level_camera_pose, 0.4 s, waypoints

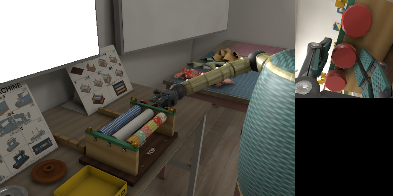R 65 543 1097, -49 -1 -87, -1 100 0, 57. Base. Camera 1394, 2 41 91, 100 -4 0
R516636524451499413499600500057 B500500500

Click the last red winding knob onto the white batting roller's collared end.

R517636526451499413499600500058
